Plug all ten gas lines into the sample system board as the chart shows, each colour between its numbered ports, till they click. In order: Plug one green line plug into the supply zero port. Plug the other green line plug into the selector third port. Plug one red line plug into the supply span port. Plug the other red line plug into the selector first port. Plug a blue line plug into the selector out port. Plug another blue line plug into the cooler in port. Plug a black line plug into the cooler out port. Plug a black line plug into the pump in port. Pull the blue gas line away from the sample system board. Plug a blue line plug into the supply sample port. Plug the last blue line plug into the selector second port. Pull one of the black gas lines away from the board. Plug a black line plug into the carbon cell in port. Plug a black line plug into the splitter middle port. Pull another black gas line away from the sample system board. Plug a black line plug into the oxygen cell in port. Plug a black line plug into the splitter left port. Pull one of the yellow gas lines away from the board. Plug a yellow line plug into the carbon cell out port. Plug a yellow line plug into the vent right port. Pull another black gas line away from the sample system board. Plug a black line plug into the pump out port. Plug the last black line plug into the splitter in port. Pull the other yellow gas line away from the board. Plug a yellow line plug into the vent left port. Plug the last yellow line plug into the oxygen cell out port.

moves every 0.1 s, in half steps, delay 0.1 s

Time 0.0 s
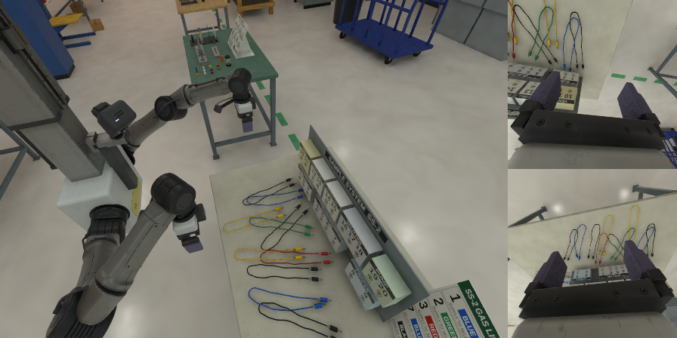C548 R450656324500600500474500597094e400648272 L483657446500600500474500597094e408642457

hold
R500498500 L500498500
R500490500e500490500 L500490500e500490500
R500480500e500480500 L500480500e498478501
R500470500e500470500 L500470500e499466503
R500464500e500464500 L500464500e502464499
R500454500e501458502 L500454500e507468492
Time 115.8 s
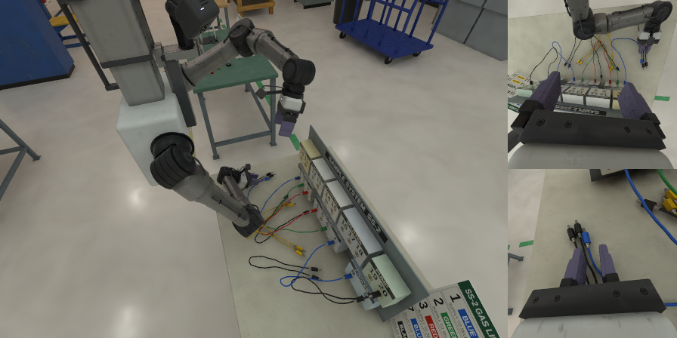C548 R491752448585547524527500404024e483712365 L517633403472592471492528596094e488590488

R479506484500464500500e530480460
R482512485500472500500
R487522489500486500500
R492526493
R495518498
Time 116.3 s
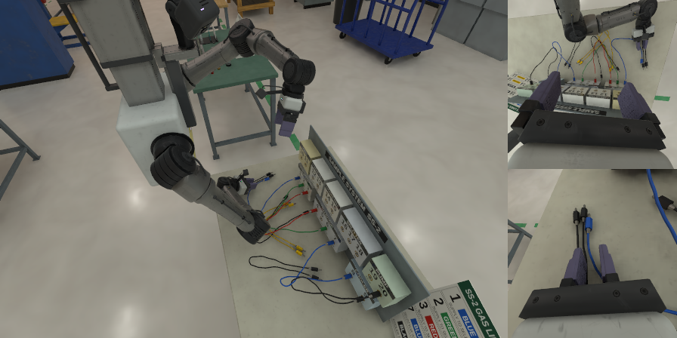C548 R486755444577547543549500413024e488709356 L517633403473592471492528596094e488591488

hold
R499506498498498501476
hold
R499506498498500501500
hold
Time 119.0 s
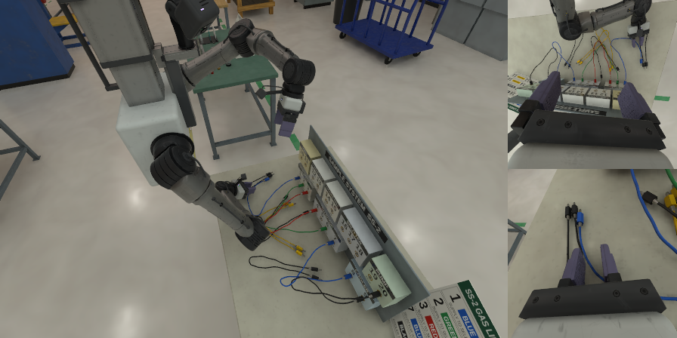C548 R485754438577547543548500413028e488708350 L516633403472592471492528596094e488591488

R544500544500504500500e516494539
R543500547500504500500e517492541
R545498546500504500500
R543500543500504500500
R539506533500504500500
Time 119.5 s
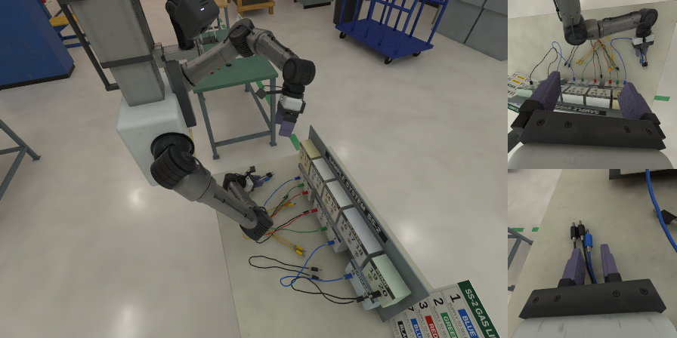C548 R496754449579547540545500411028e491707359 L517633403473592471492528596094e488590488

R533512525
R518512511
R505508504
hold
hold
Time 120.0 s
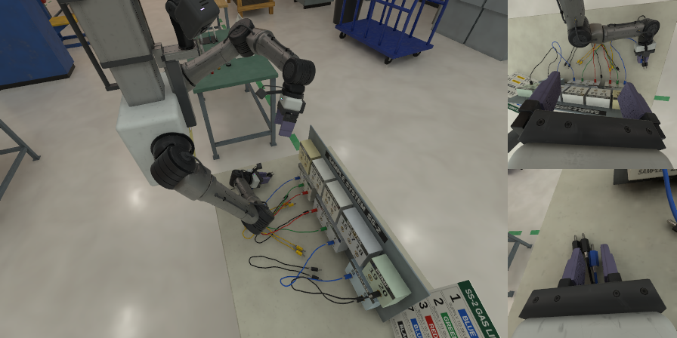C548 R503756454580547539544500410028e492706364 L517633403472592471492528596094e488590488

hold
hold
R498500497
R498500497500500500472
hold
hold
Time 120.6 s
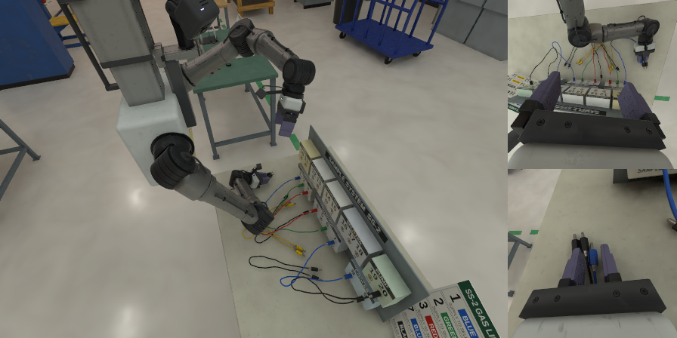C548 R503756454579547539544500410028e492706364 L517633403472592471492528596094e488591488

hold
hold
hold
hold
hold
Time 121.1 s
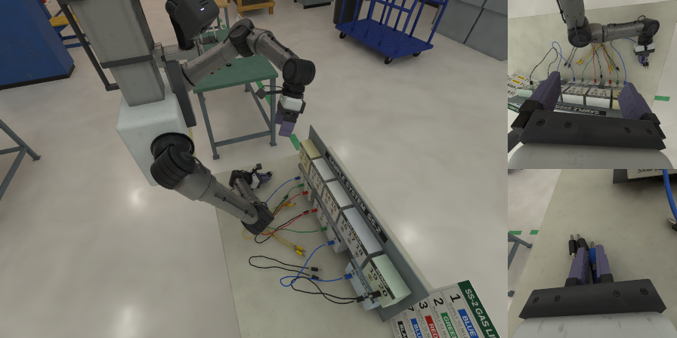C548 R503756454579547539544500410014e492706364 L517633403472592471492528596094e488591488

R498484497
R500466491
R514452472500502500500
R529446446500504500500
R544448424500506500500e536462429
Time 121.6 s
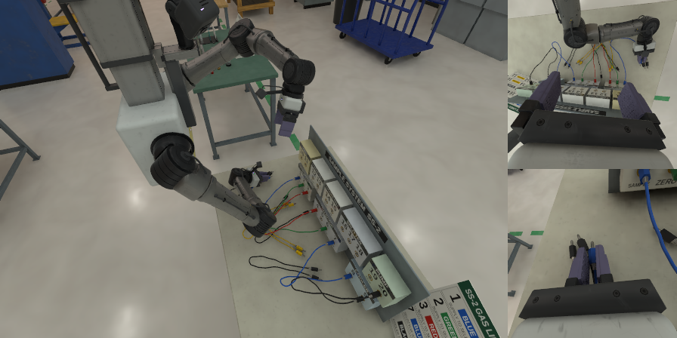C548 R504749450580547538543500410014e494704360 L516633404472592471492528596094e488591488

R553454415500508500500e532456419
R557462410500508500500e525454414
R558472407500508500500e516452410
R559482405500508500500e509452410
R560488404500506500500e502452414
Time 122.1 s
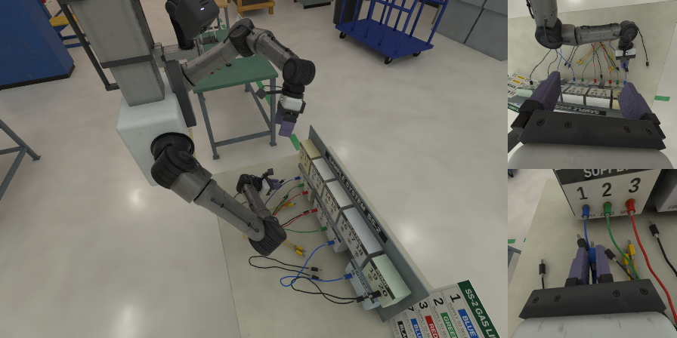C548 R518738426582547533537500407014e501693338 L517633403473592471492528596094e488590488

R560492404499506498500e498450416
R560494404499508498500
R559494405500508500500
R559494405500506500500
R558496403500506500500
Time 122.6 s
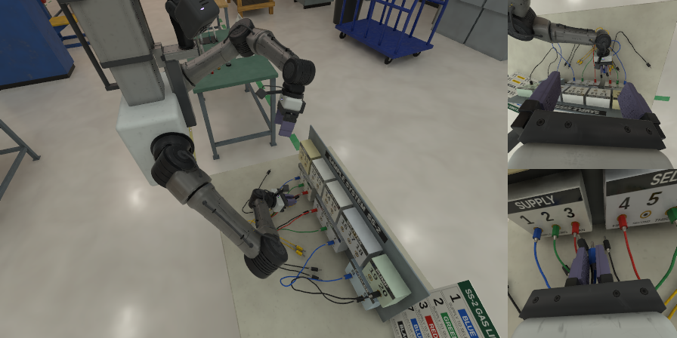C548 R533736400584547527531500405014e499680316 L517633404473592471492528596094e488590488

R558502407500506500500
R553512419500506500500e486466460
R549520436500506500500e493478476
R542520465
R534514490
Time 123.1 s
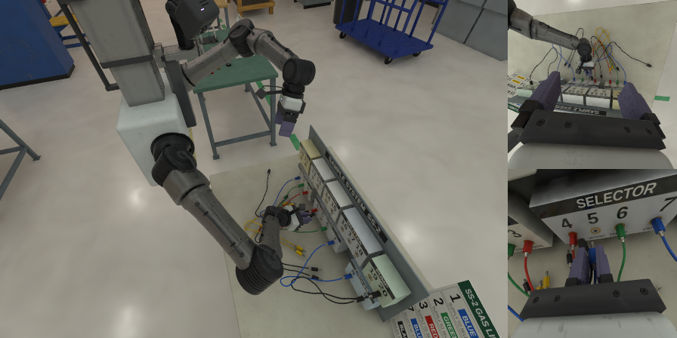C548 R547739379585547523526500403014e495670303 L517633404473592471492528596094e488591488

R521506504
hold
R501500502
hold
R505500504
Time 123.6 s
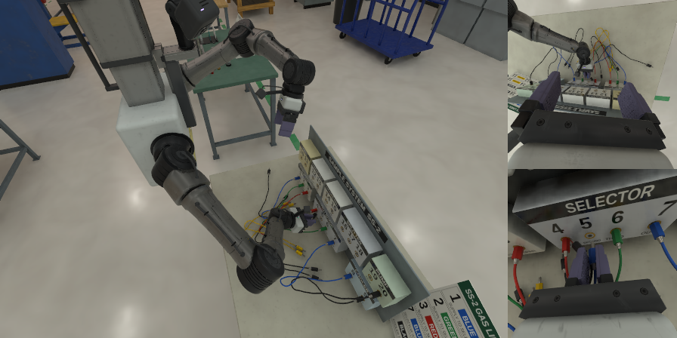C548 R550740379585548523526500403014e496670304 L516633403472592471492528596094e488591488

R517500509
R529500515
R533500518
R525500511
R522496506
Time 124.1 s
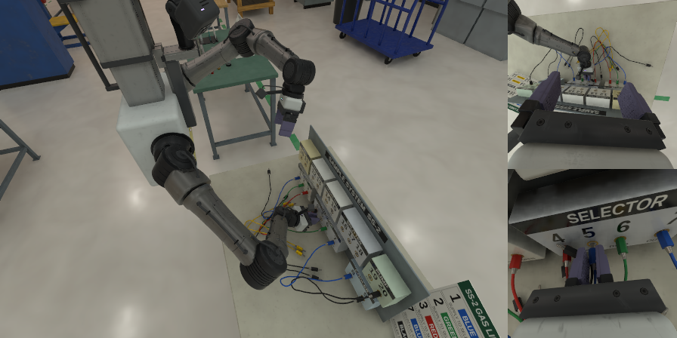C548 R555741381585548523526500403014e498671306 L516633403472592471492528596094e488591488

R527492508
R527492508
R531490510
R533488509
hold
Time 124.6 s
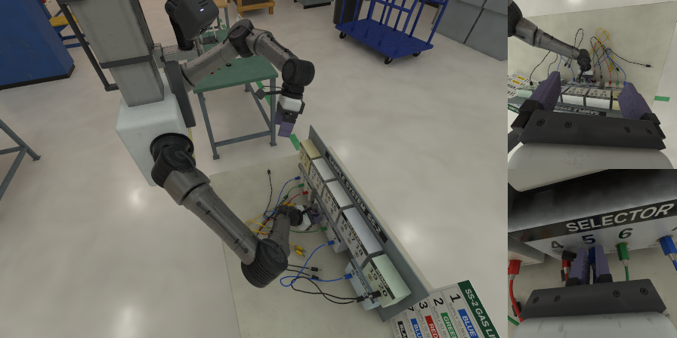C548 R557741381584550523526500403013e499671308 L516633403472591471492528596094e488591488

R519490505
R511492503
R511494503
hold
hold
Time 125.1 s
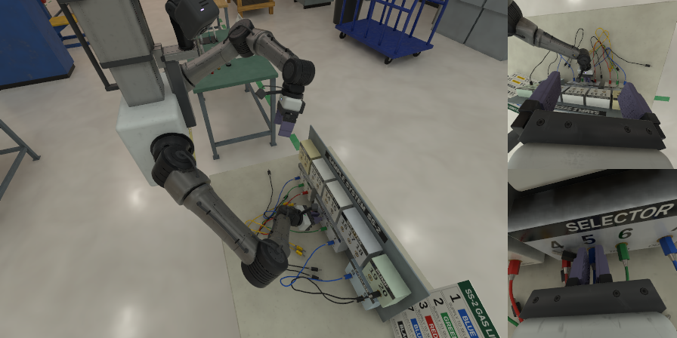C548 R557741381584549523526500403013e499671308 L516633403472592471492528596094e488591488

R506496503502500496510
R502498503502500496509
R501498502501500497500
hold
hold
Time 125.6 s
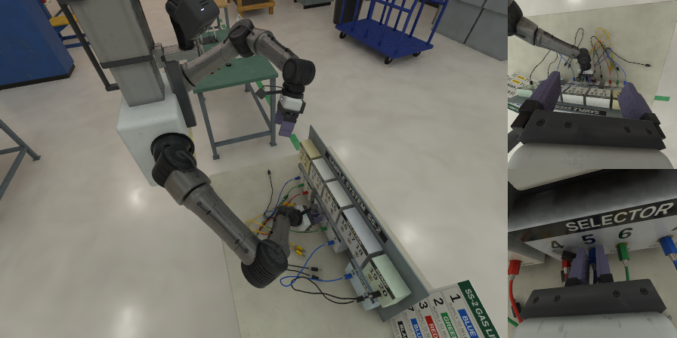C548 R558741381585548523526500403019e498671307 L517633404472592471492528596094e488591488

hold
hold
hold
hold
hold
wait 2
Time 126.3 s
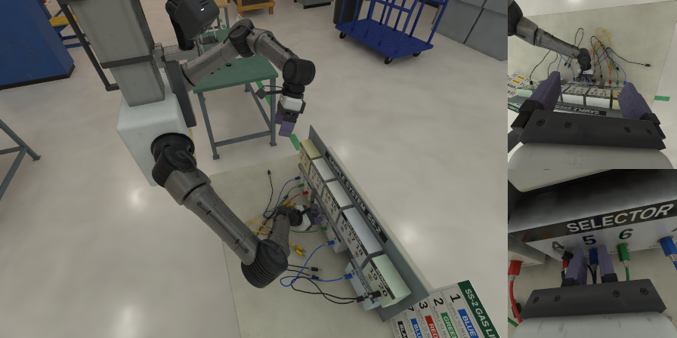C548 R557741382585547523526500403022e498671307 L517633403472592471492528596094e488591488

R498498501500500500504
R492488498
R483476498
R466472505500494500500
R451478519500488500500
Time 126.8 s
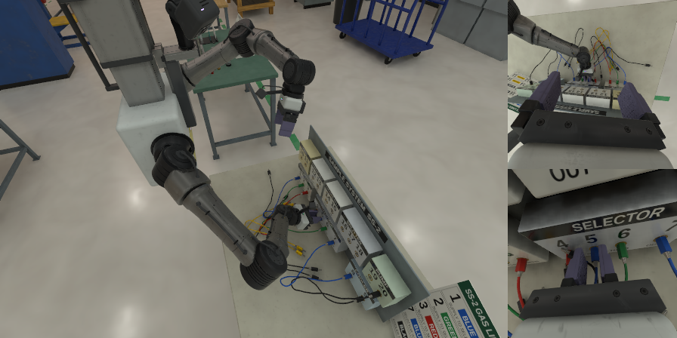C548 R555738381585547523526500404026e498670306 L517633403472592471492528596094e488591488

R429496538500480500500e496500498
R415514553500474500500
R409522563500472500500
R406524565500472500500
R405522563502472499500
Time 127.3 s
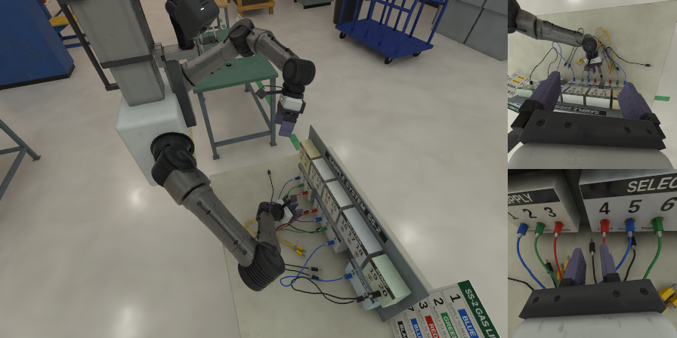C548 R535739394578547540546500411026e496672306 L517633403472592471492528596094e488590488

R407522562502472499500
R408522561500472500500e502534531
R408524561500472500500e502534536
R420528554500476500500e498538538
R439534546500482500500
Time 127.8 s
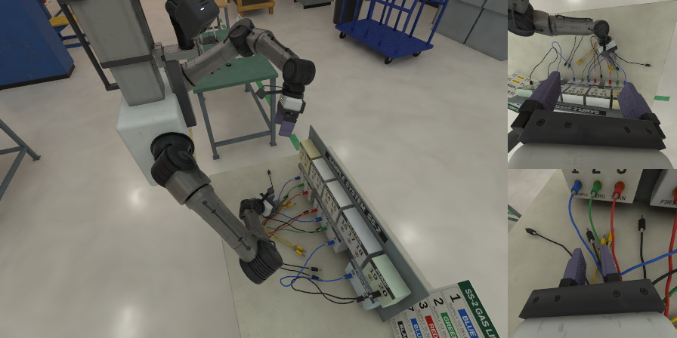C548 R510745411566547559566500425026e496682313 L517633403473592471492528596094e488590488

R469536531
R493532516
R503520505
hold
hold
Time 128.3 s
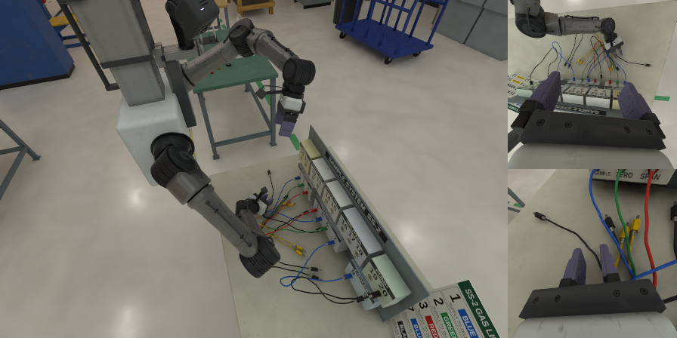C548 R505752417563546562571500429026e495689320 L517633403472592471492528596094e488590488

R500500500
hold
R506508503
R511514507
R515520510
R514520508
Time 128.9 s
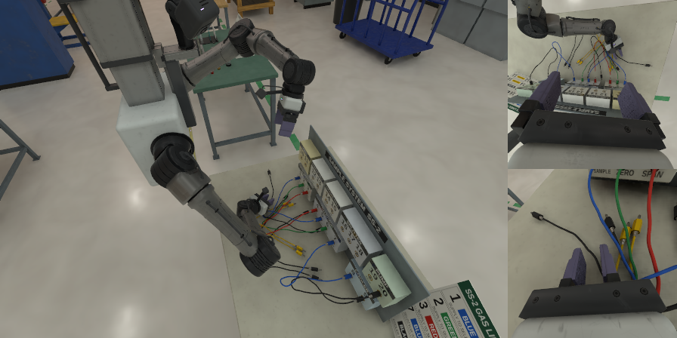C548 R506754418563547562571500429026e495690321 L517633404472592471492528596094e488591488

R509514504
R503508501
R500504500
hold
R500500500498498501497
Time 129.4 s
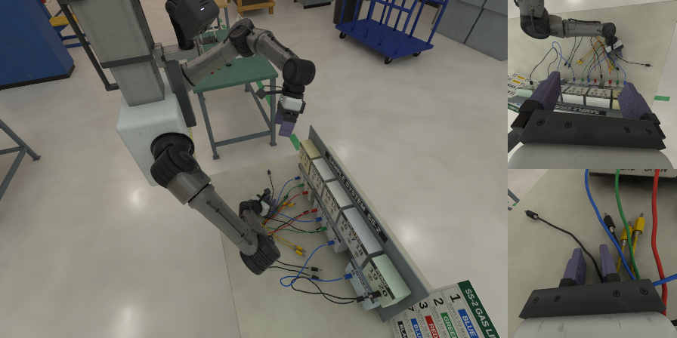C548 R508757418563546562571500429026e495691323 L517633403472592471492528596094e488590488

hold
R500500500500500500500
R500500500502500499497
hold
R500500500500500500497
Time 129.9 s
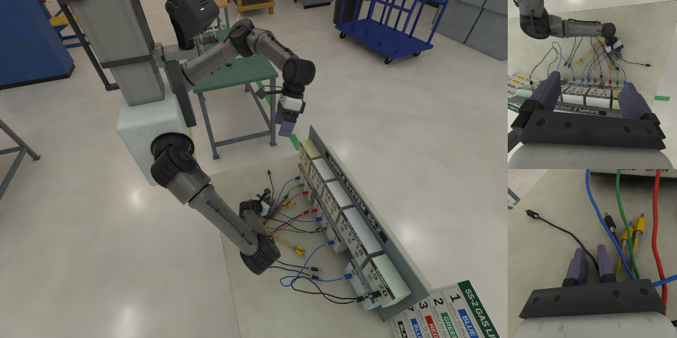C548 R508757419562547563571500430020e495691323 L517633403472592471492528596094e488591488

hold
R500500500500500500497
hold
R500500500500500500497
hold
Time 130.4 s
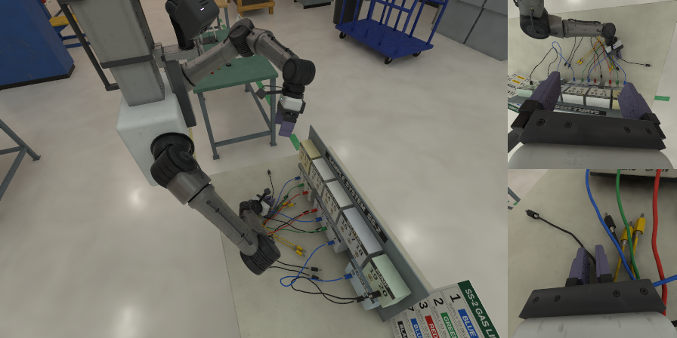C548 R508757419562547563571500430010e495691323 L517633403472592471492528596094e488591488

R500500500500500500497
hold
R500500500500500500497
hold
hold
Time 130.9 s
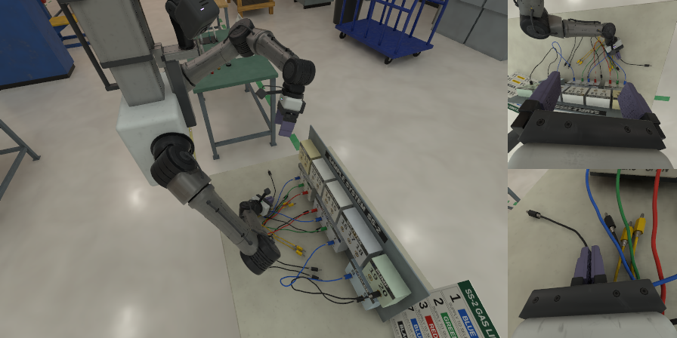C548 R508757419562547563571500430003e495691323 L517633403472592471492528596094e488591488

R498498501
R489490504500502500500
R476484511500506500508
R455486521500508500500
R435490528500510500500e483534530
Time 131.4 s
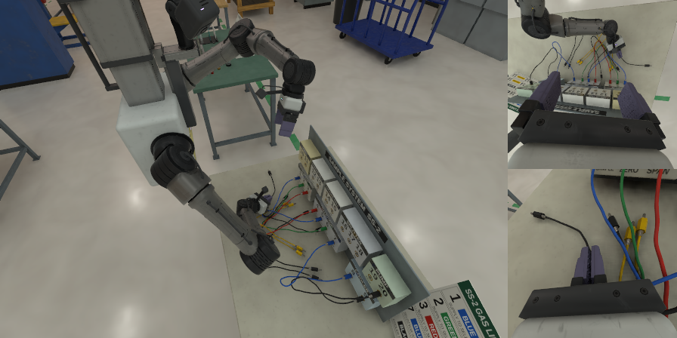C548 R505755420564547561569500428003e494692323 L517633403472592471492528596094e488590488

R424496532500512500500e476544539
R424498532500512500500
R425498534500512500500
R425498534501512502500
R424498532500512500500
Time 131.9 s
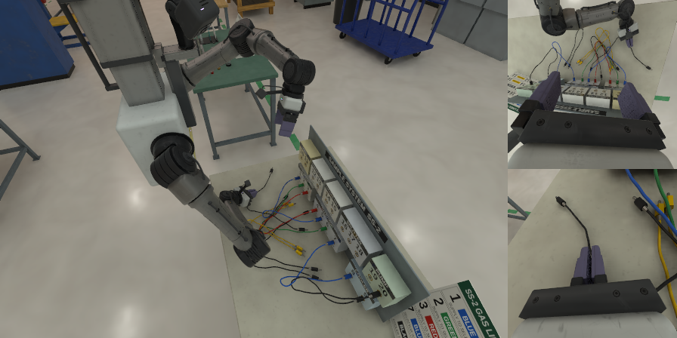C548 R485754429570547554561500421004e487703333 L517633403472592471492528596094e488591488

R424498532500512500500
R424498532500512500500e447544553
R425500534500512500500e447540556
R425500534500512500500e441538554
R424498532500512500500e436536553
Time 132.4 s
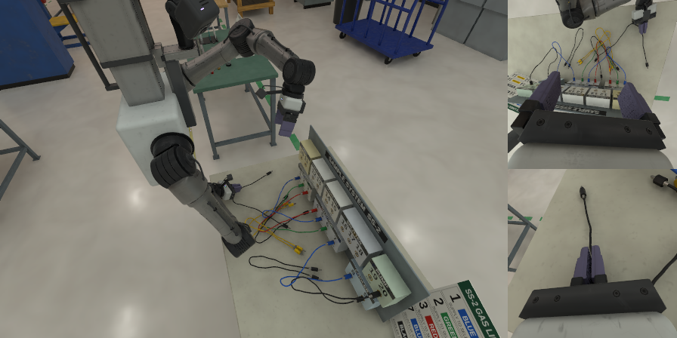C548 R465753438575547546552500415004e474715346 L517633403472592471492528596094e488590488

R423498530500512500500e433532552
R427498530500512500500
R440498525500510500500
R459500517500506500500
R480500509
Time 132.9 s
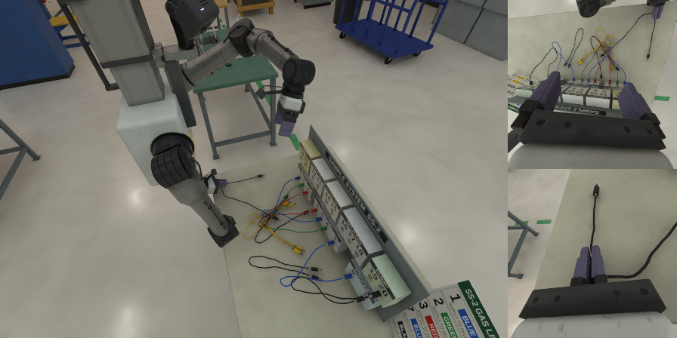C548 R448753445580547538543500410004e457723360 L516633404472592471492528596094e488591488

R495500503
hold
hold
hold
Re523494519
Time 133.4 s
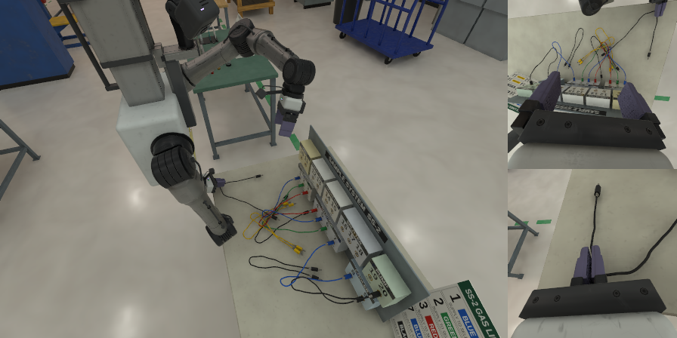C548 R446753446580547538543500410004e455723361 L517633403472592471492528596094e488591488

Re545488539
Re553484548
Re549482550
Re543482547
hold
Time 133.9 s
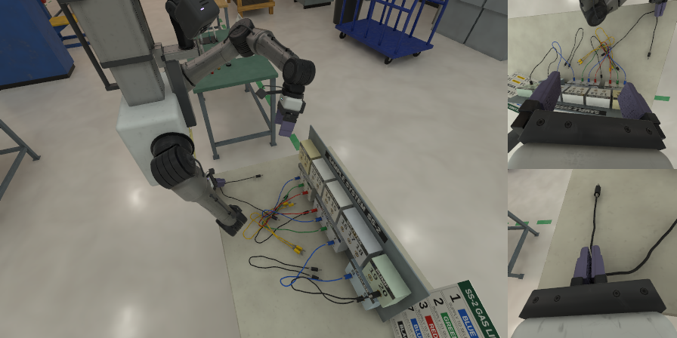C548 R446753446580546538543500410004e465720370 L517633403472592471492528596094e488590488

hold
hold
hold
hold
hold
R495500503
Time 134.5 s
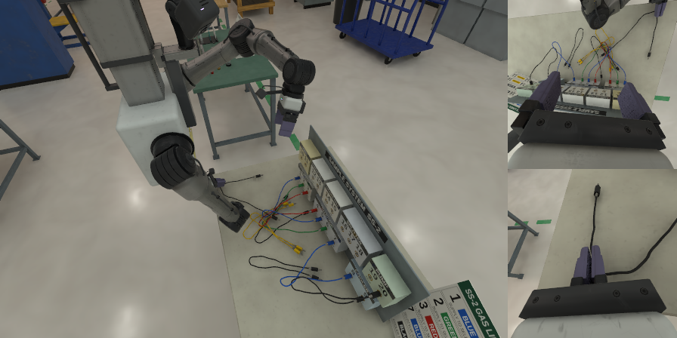C548 R446753446580547538543500410004e468719373 L517633403472592471492528596094e488590488

R492498507
R491496508e485504502
R491496508e483506498
R490498506e483506498
R491496508e484506500
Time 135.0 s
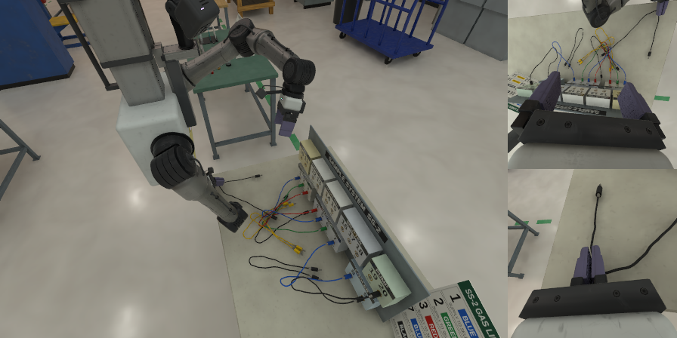C548 R444752447580547538543500410004e465720373 L517633403473592471492528596094e488590488

R491496508e484506500
R491498508e484506500
R491496508e484504500
R492496507e484504500
R492498507e484504500
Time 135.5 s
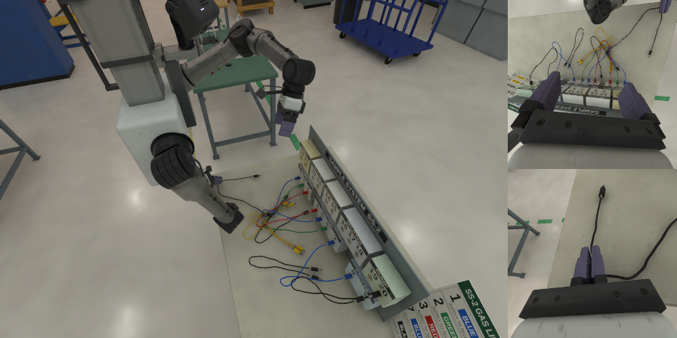C548 R442751450580547538543500410004e461721373 L517633403472592471492528596094e488590488

R492498507e484506500
R491496508e484504500
R491496508e482504501
R491496508e482504501
R491498508e484504500
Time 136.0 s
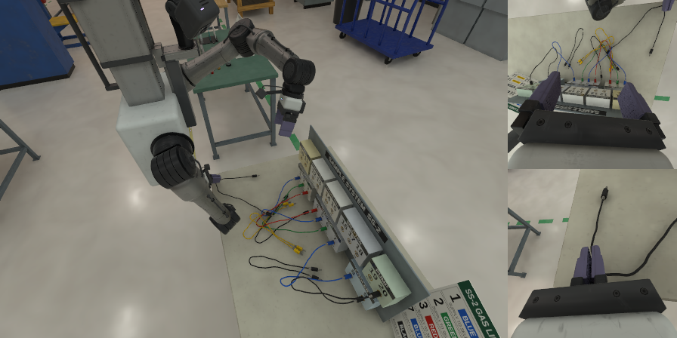C548 R440751452580547538543500410004e457722373 L517633403472592471492528596094e488590488

R491498508e482504501
R491496508e482504501
R491496508e484504500
R491496508e484504500
R491498508e482502501
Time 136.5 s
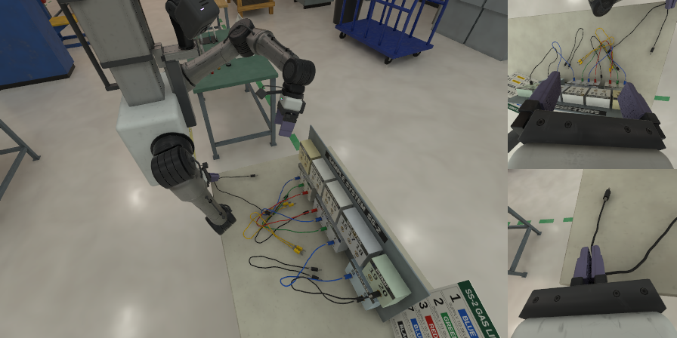C548 R438750454580547538543500410004e453723373 L517633403472592471492528596094e488591488

R492498507e482502501
R491496508e482502501
R490496506e482504501
R491496508e482502501
R492498507e482502501
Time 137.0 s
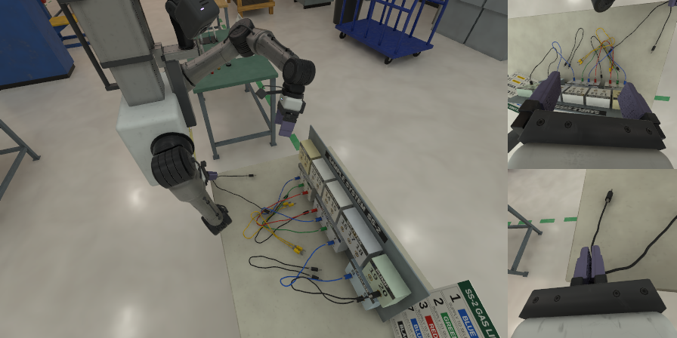C548 R435749456580547538543500410004e448724374 L517633403472592471492528596094e488590488

R491498508e482502501
R490498506e482502501
R491496508e482502501
R491496508e482502501
R491496508501502502500e482502501
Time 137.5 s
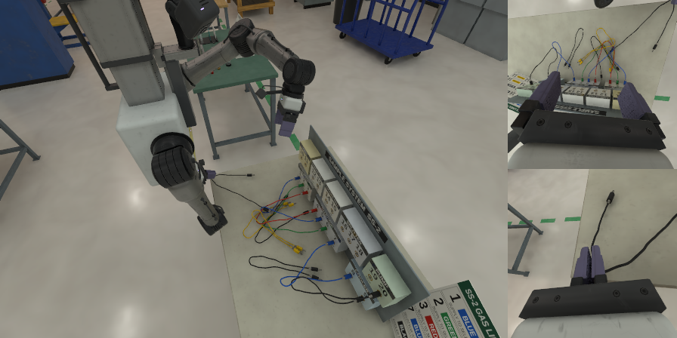C548 R433748457580547538543500410004e444725374 L517633403472592471492528596094e488590488

R491496508e482502501
R491496508500500500500e482500501
R491498508e482500501
R491498508e482500501
R490496506e482502501
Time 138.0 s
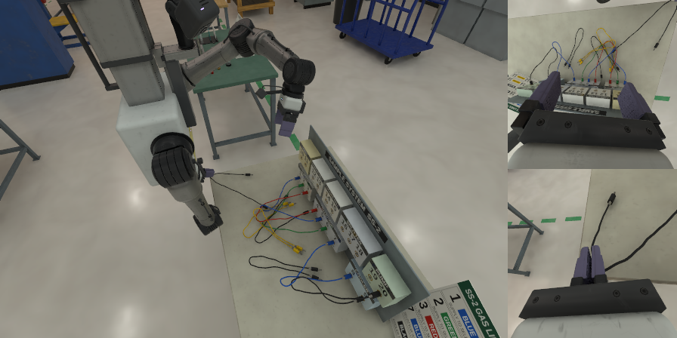C548 R431747459580547537542500409004e439725374 L517633403473592471492528596094e488590488

R490496506e482500501
R494498506
hold
hold
hold
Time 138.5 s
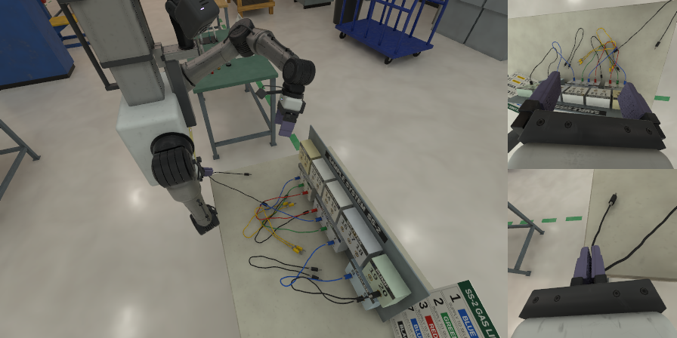C548 R429747461580547537542500409004e436725374 L517633403473592471492528596094e488590488

hold
hold
R496498500
R490496503
R489494504
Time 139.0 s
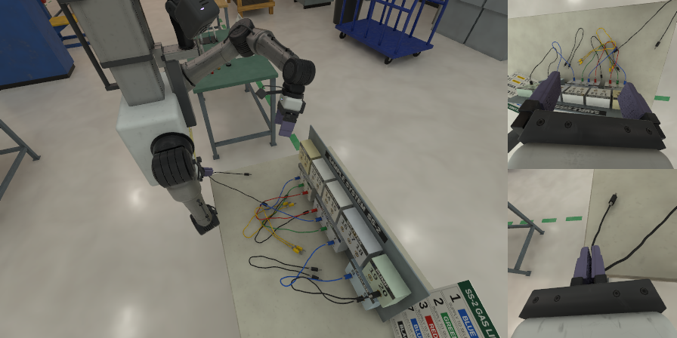C548 R429747461580547537542500409004e436725374 L517633403472592471492528596094e488590488

R489494504
R489492504e484500500
R490492506e480500497
R490494506e480500497
R489494504e483500498
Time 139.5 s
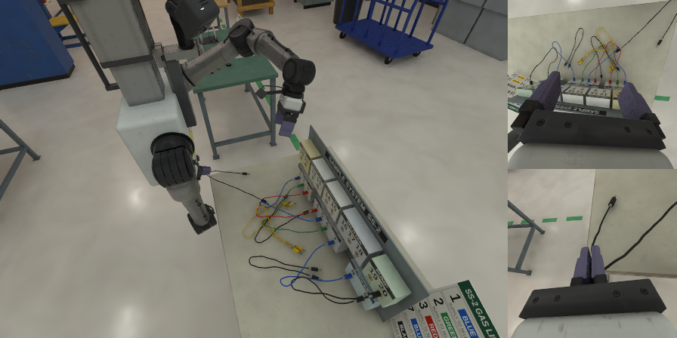C548 R426745462580547537542500409004e432725375 L517633403472592471492528596094e488590488

R490494503e483500498
R490494503
R490494503
R490494503
R490494503
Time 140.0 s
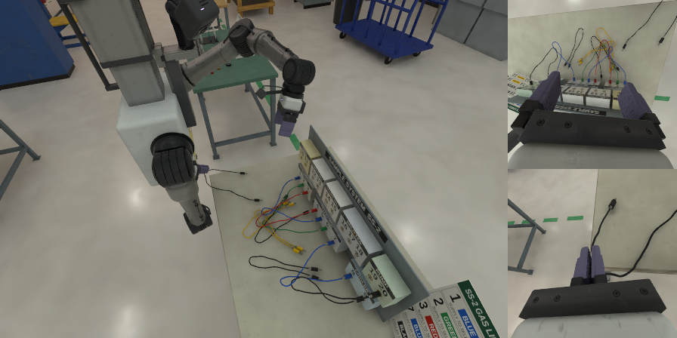C548 R424743463580547538542500409004e428725375 L517633403472592471492528596094e488590488

R491494505
R491494505
R490494503
R490494503
R490494503e481498499
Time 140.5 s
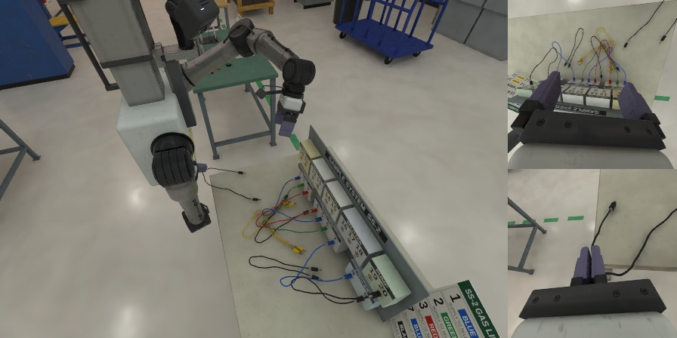C548 R421742464580547537542500409004e427724377 L517633404472592471492528596094e488590488

R490494503e477498497
R490494503e479498496
R491494505e481498499
R491494505e484498500
R490494503
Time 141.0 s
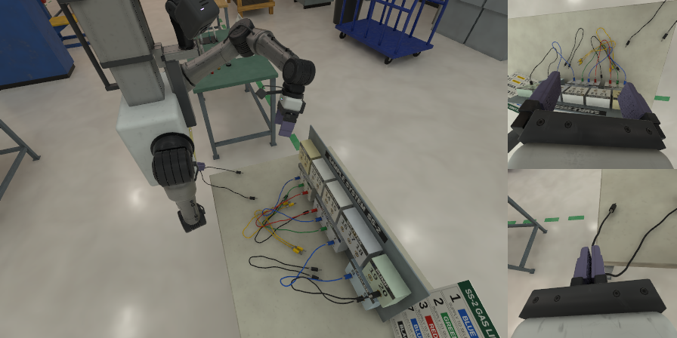C548 R419740465580547537542500409004e422724377 L517633403472592471492528596094e488590488

R490494503
R490494503
hold
hold
hold
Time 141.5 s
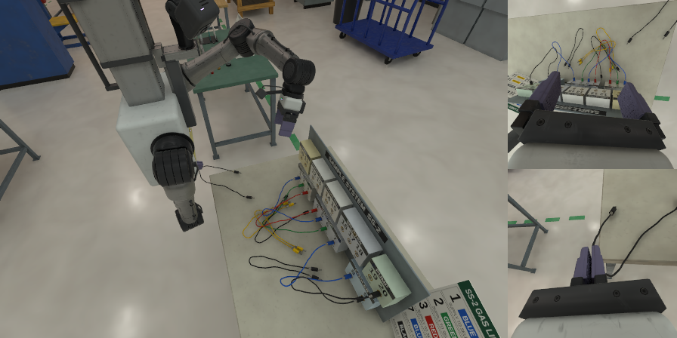C548 R417739466580547537542500409004e419723377 L517633404472592471492528596094e488591488

hold
R511504491
R524510482
R541516470
R550520462
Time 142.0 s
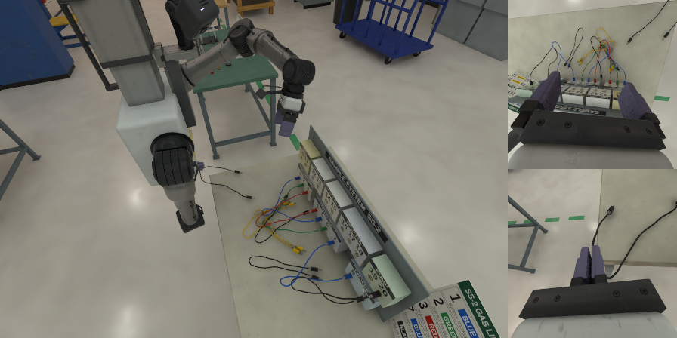C548 R419740464580547538542500409004e421724375 L516633404472592471492528596094e488590488

R552528459
R549534461
R545542465
R541548470
R532542475
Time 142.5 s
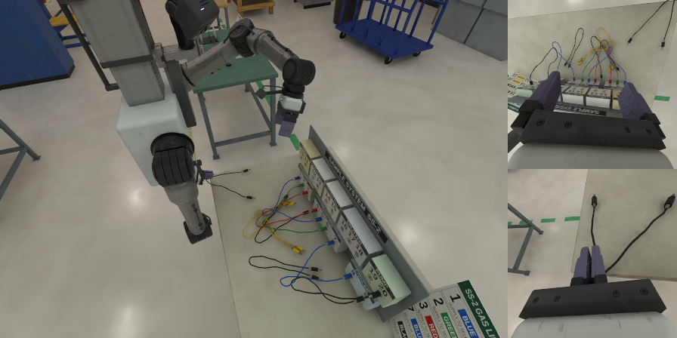C548 R432748454580547538542500409004e431726364 L517633403473592471492528596094e488590488

R522530483500500500522
R511516491
hold
hold
hold
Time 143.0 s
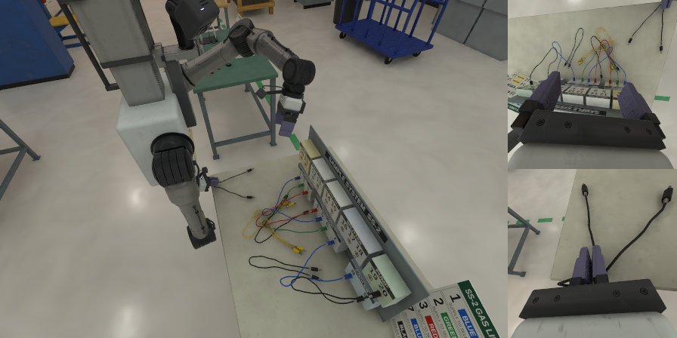C548 R437755450580547538542500409011e435726359 L517633403472592471492528596094e488590488

hold
hold
hold
R500484500
R504466502e508500502
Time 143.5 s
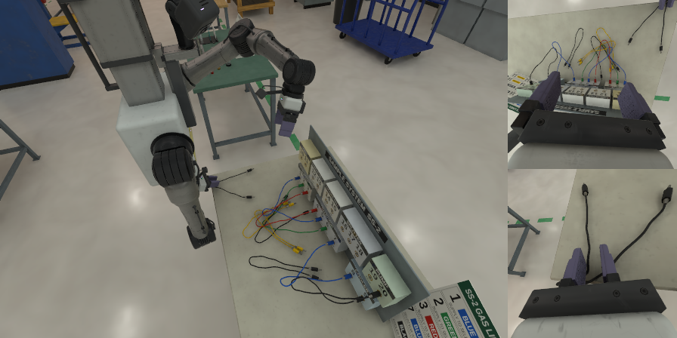C548 R437755450580547537542500409026e435726359 L517633403472592471492528596094e488591488

R519460510500500500503e520500507
R540462521500498500500
R569478537
R588494546500496500500
R599502552500496500500
